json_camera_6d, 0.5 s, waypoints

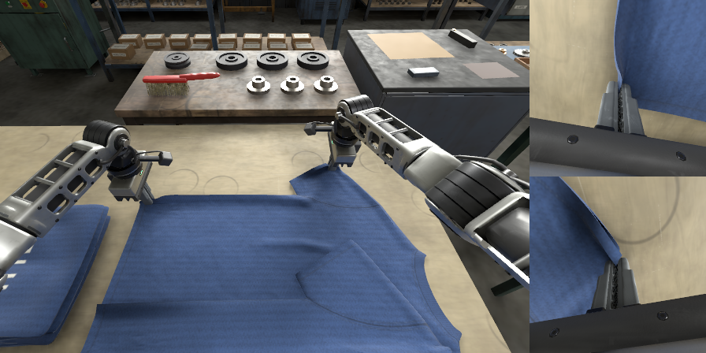R 194 -32 718, 0 52 86, 0 -86 52, 3. L -299 57 641, 0 62 79, -1 79 -62, 3. Base. Head 0 49. Camera 1346, 0 -66 -75
{"right": {"position": [0.194, -0.032, 0.718], "rotation": [-1.000, -0.004, 0.002, 0.005, -0.855, 0.518], "gripper": 0.003}, "left": {"position": [-0.299, 0.057, 0.641], "rotation": [1.000, 0.004, -0.004, -0.006, 0.786, -0.618], "gripper": 0.003}, "base": [0.000, 0.000, 0.000], "head": [0.000, 0.850]}

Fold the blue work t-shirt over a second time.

{"right": {"position": [0.194, -0.048, 0.694], "rotation": [-1.000, -0.007, 0.005, 0.009, -0.870, 0.494], "gripper": 0.000}, "left": {"position": [-0.299, 0.050, 0.630], "rotation": [1.000, 0.005, -0.005, -0.007, 0.808, -0.589], "gripper": 0.000}, "base": [0.000, 0.000, 0.000], "head": [0.000, 0.850]}
